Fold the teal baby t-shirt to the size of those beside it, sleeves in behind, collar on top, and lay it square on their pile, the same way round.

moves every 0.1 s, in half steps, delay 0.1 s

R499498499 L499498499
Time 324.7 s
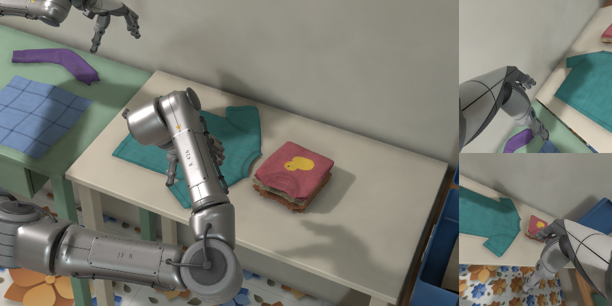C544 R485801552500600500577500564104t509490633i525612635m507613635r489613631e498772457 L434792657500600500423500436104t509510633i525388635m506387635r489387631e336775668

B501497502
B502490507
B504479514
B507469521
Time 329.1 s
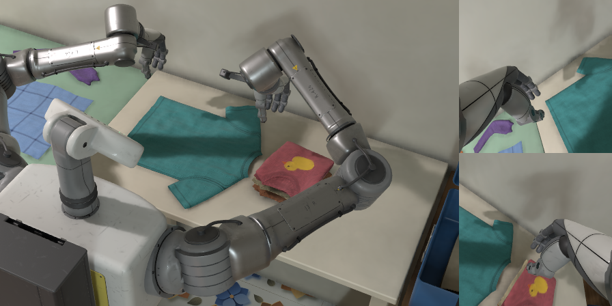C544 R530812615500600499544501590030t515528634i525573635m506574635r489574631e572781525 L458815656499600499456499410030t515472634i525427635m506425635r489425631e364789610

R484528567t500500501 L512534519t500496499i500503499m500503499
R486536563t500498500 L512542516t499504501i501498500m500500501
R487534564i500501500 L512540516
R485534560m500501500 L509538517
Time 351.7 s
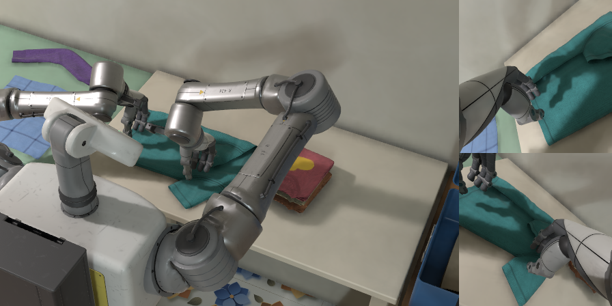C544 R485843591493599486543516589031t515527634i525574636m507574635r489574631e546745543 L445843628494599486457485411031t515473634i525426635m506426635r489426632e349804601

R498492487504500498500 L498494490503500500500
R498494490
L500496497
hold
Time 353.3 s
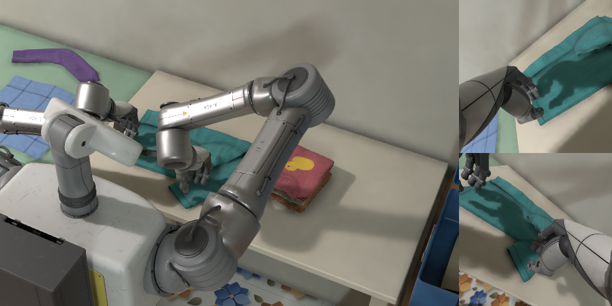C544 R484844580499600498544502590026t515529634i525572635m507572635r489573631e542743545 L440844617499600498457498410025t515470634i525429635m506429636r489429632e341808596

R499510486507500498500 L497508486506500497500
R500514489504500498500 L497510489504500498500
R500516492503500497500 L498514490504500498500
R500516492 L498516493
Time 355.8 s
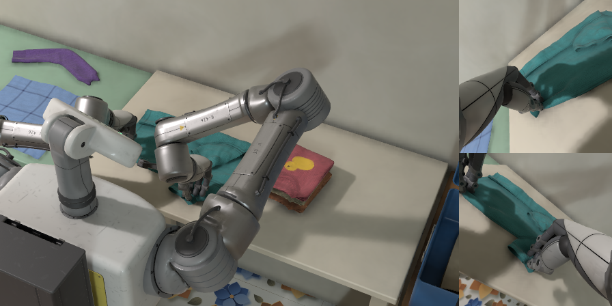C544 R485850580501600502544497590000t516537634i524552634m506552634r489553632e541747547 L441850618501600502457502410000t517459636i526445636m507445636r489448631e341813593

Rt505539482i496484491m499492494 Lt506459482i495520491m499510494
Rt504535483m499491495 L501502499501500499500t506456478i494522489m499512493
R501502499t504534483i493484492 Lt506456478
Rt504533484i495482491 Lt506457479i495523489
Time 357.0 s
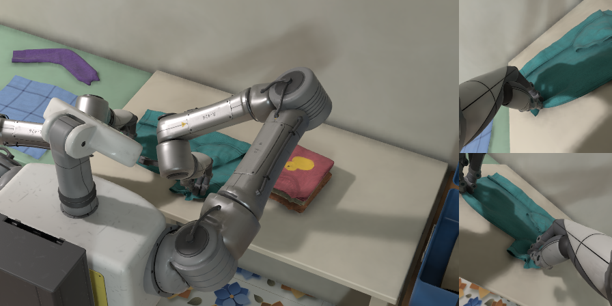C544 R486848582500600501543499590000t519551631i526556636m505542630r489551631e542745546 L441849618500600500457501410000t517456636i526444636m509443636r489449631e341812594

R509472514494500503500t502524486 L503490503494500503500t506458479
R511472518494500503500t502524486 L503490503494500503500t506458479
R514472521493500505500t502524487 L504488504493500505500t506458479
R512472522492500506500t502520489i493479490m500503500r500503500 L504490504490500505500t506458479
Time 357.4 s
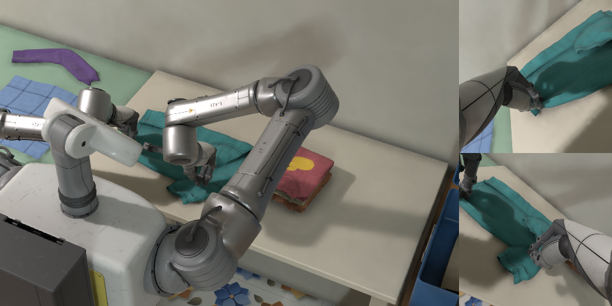C544 R488842586498600496543504590000t519552631i527556636m505542630r489551631e546742542 L441848619498600496457496410000t517456636i526444636m509443636r489449631e343810596

R514470524490500505500t502520490i494481491m501505501r500504500 L504490504490500505500t506458479
R515470525490500505500t501518491i494482492r500504500 L504490504492500503500t506458479
R514472526490500505500t505523487i493480490m500501500 L504492504492500503500t506458479e510482512
R512476525493500505500t503515491i495483492m500502500 L504492504490500505500t506458479e513484512
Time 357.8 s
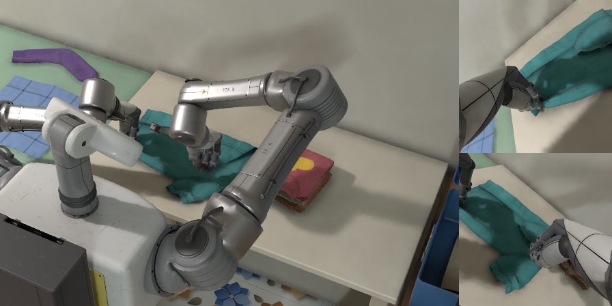C544 R491837591495599489543512589000t519552631i526557637m506545631r489555631e549739539 L442846620495599489457488411000t517456636i526444636m509443636r489449631e345807598

R514478524493500505500t502507496i497487495m500504502 L504492504492500506500t506458479e516488512
R515480522493500505500t500498499i498493497m501506503 L504494504493500505500t506458479
R514482521493500505500t498490502i500497500m501508505 L503496503494500503500t506458479
R511484518494500503500m501507504 L503496503496500502500t506458479
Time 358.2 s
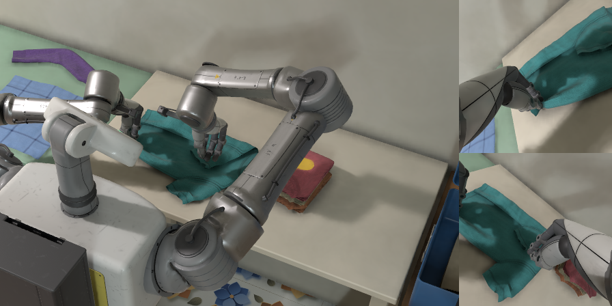C544 R493833596492598484543518589000t519550630i527557636m506547631r489555631e551739537 L442845621492598483457482411000t517456636i526443636m509443636r489449631e347805600

R508488515496500502500i499499500 L503496503496500502500t506458479
R505492510t499494501m500506503 Lt506458479
R503496503499500501500t499494501 L501498499499500501500t506458479
Lt506458479
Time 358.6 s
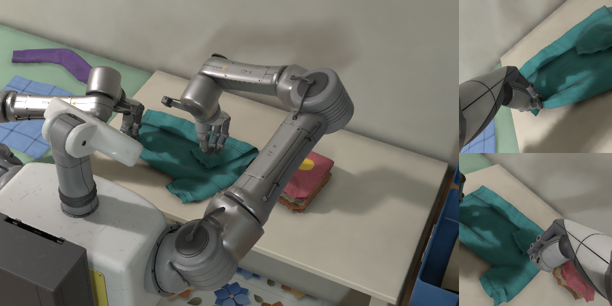C544 R494831599491598481543521588000t518546630i526557636m506550633r489555631e551740537 L443845622491598481458479412000t517455636i526443636m509443636r489449631e348804600

Lt506458479
Rt501504499i499495498m500500499 Lt506458479
R498498493t499493502i501513502m500511501r500509500 Lt506458479
R495500487503500500500t498489502i501514501m500513500r500512500 Lt506458479
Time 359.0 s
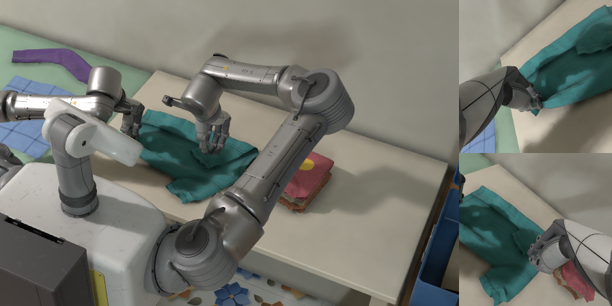C544 R494831598491598481543521588003t517541632i526560637m506559635r489560631e551740537 L443845622491598481458479412000t517455636i526443636m509443636r489449631e348804600

R491502483504500498500t497486502i500517501m500514500r500509499 Lt506458479
R489504479506500497500t498488501i499513500m500513500r500512500e489490503 Lt506458479
R489506476506500497500t498490501i499509499m500511501r500511500 Lt506458479
R486508474506500497500r500510501 Lt506458479
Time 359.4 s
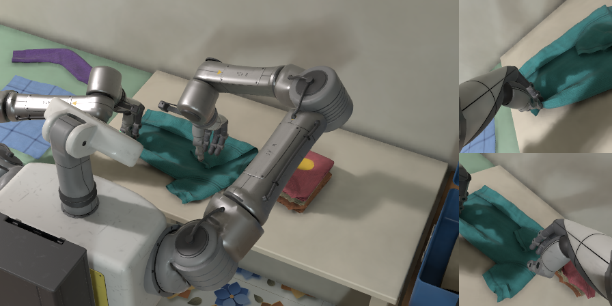C544 R492832595493599485543517589031t515527633i526576637m506573635r489573631e550738537 L443845622491598481458479412000t517455636i526443636m509443636r489449631e348804601

R486510474506500497500 Lt506458479
R485512472508500497500t500499500 Lt506458479
R485514472508500497500t500501500 Lt506458479
R486516471508500497500 Lt506458479
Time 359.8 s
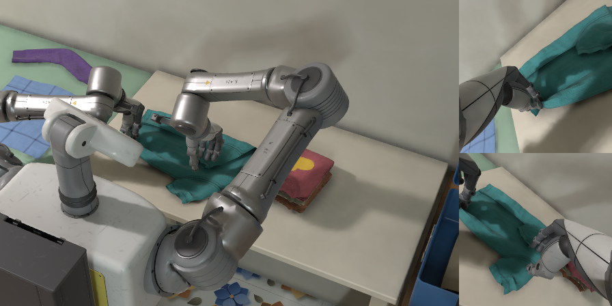C544 R488835590495599491543511590036t514524634i525577636m506576636r489577632e548737538 L443845622491598481458479412000t517455636i526443636m509443636r489449631e348804601

R486518471508500494500 Lt506458479
R486520474508500494500 Lt506458479
R486522476507500495500 Lt506458479
R488522478508500497500 Lt506458479
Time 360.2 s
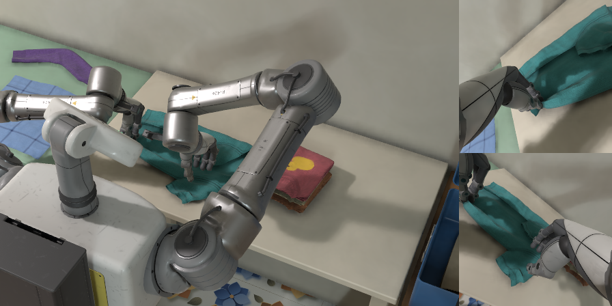C544 R486840585498600496544504590036t514525634i525577636m506576636r489578632e544738542 L443845622491598481458479412000t517455636i526443636m509443636r489449631e348804601

R491522478508500497500 Lt506458479
R491524478506500497500 Lt506458479
R492526482506500497500 Lt506458479
R492526488 Lt506458479
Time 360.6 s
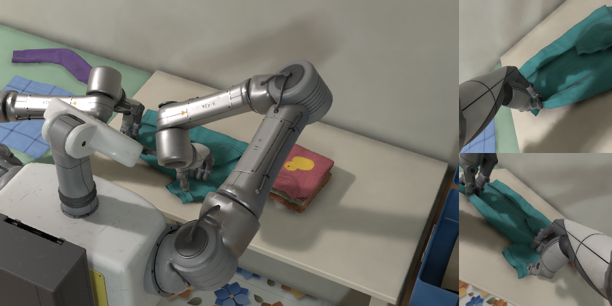C544 R484844582500600501543499590036t514525634i525577636m506576636r489578632e540742545 L443845622491598481458479412000t517455636i526443636m509443636r489449631e348804601

R495524493504500498500 Lt506458479
R501522496 Lt506458479
R503518497 Lt506458479
R501514499 Lt506458479
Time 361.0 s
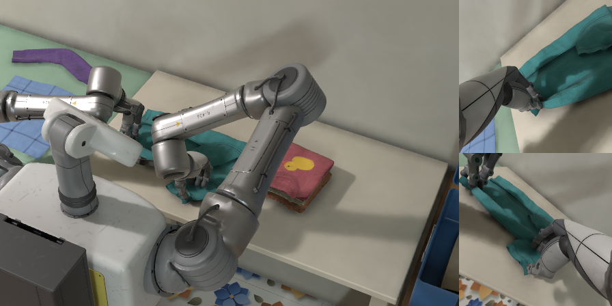C544 R484850581501600502543497590036t514525634i525577636m506576636r489578632e539746548 L443845622491598481458479412000t517455636i526443636m509443636r489449631e348804601

R500510497 Lt506458479
Lt506458479
Ri499500499 Lt506458479
Lt506458479
Rm501501500 Lt506458479
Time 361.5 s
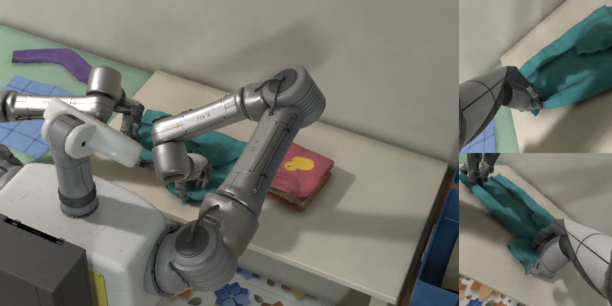C544 R483850581501600502543498590035t514525634i524577635m507577635r489578632e539746548 L443845622491598481458479412000t517455636i526443636m509443636r489449631e348804601

Rm501501499 Lt506458479
R501504499t500502501i500498501m500496500r500496500 Lt506458479
R501504501t501503500i500497500m500495500r500494500 Lt506458479
R503504503501500499500t501504500i500496500 Lt506458479
R504506504t501505500i500495500m500495500r500494500 Lt506458479
R504506504504500498500m500495500r500494500 Lt506458479
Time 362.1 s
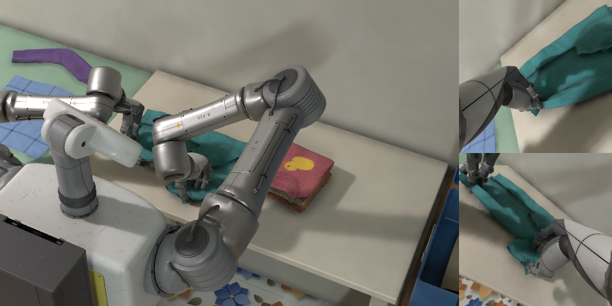C544 R484850582501600502543498590031t515526634i524574635m507572635r489572632e539746548 L443845622491598481458479412000t517455636i526443636m509443636r489449631e348804601

R504506504t500499500i500495500m500495500r500494500 Lt506458479
R504506504t500499500i500495500m500495500r500494500 Lt506458479
R506506505i500495500m500495500r500494500 Lt506458479
R507506504i500495500m500495500r500494500 Lt506458479
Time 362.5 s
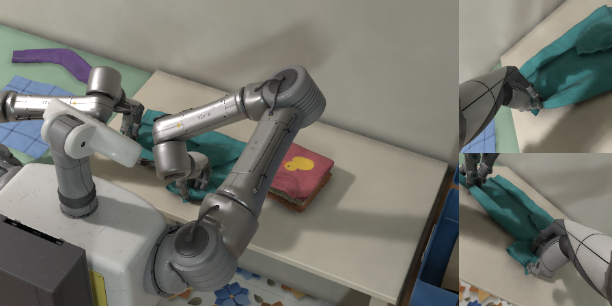C544 R484850583501600503543497590026t514523634i525567636m507565635r489563632e539746548 L443845622491598481458479412000t517455636i526443636m509443636r489449631e348804601

R507506504i500494500m500495500r500494500 Lt506458479
R504506504504500498500i500494500m500495500r500494500 Lt506458479
R504506504i500494500m500495500r500494499 Lt506458479
R504506504i500494500m500494500r500494499 Lt506458479
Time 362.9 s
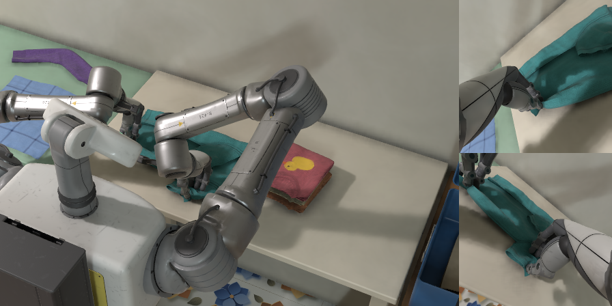C544 R485850584502600504543496590021t514522635i525560636m507559636r489556632e539746548 L443845622491598481458479412000t517455636i526443636m509443636r489449631e348804601

R506506505i500494500m500494500 Lt506458479
Ri500494499m500494499 Lt506458479
R504506501t501508499i500497499m500499499 Lt506458479
Rt502522496i498491497m499496498 Lt506458479
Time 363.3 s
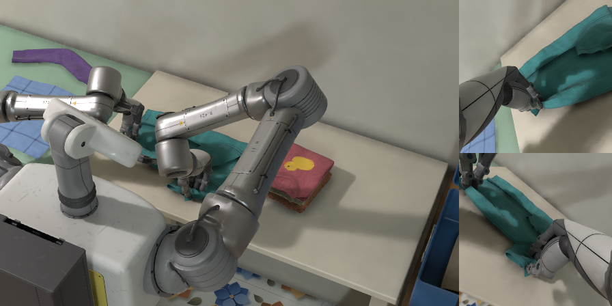C544 R485850585502600504543496590015t514522635i525554635m507553635r489552631e540746547 L443845622491598481458479412000t517455636i526443636m509443636r489449631e348804601

Rt504534490i496486494m499493496 Lt506458479
Rt504538485i495481490m499490494 Lt506458479
R501504499t504533486i495482491m499490495 Lt506458479
Rt504533486m500490496 Lt506458479
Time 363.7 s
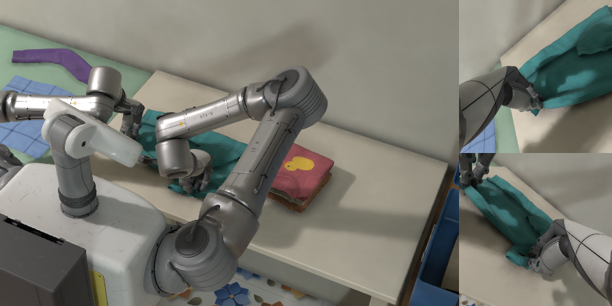C544 R485850585502600504543495590000t516536633i525550634m506551634r489552631e539747548 L443845622491598481458479412000t517455636i526443636m509443636r489449631e348804601

Rt504533486i494481490 Lt506458479
Rt504534485 Lt506458479
Rt504534485 Lt506458479
Rt504533485 Lt506458479
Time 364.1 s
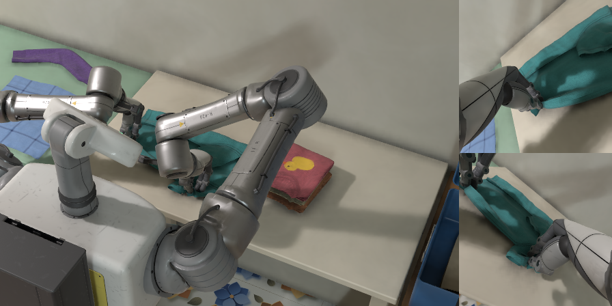C544 R485850585502600504543495590000t516537633i525551635m503548634r489551630e539747548 L443845622491598481458479412000t517455636i526443636m509443636r489449631e348804601

R501500499t504533485 Lt506458479
R501496501500500500500t504533485 Lt506458479
R504490504499500501500t504533485 Lt506458479
R506484505496500502500t504533485e504484493 Lt506458479
R505480507496500502500t504533485 Lt506458479
R506478508496500502500t504533485 Lt506458479
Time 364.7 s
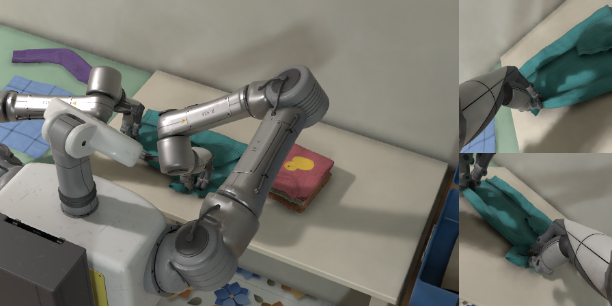C544 R486848587501600502543497590000t517537633i525551635m503548634r489551630e540744546 L443845622491598481458479412000t517455636i526443636m509443636r489449631e348804600

R508478512494500503500t504533485 Lt506458479
R511476515490500505500t504533485 Lt506458479
R511476515489500506500t504533485 Lt506458479
R509476517490500505500t504533485 Lt506458479
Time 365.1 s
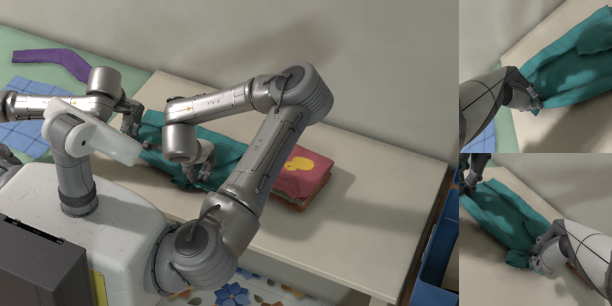C544 R488843590498600496543505590000t517538633i525551635m503548634r489551630e543741543 L443845622491598481458479412000t517455636i526443636m509443636r489449631e348804600

R511478518490500505500t504533485 Lt506458479
R511478518490500505500t504533485 Lt506458479
R511480518490500507500t504533485 Lt506458479
R511482518492500506500t504533485 Lt506458479
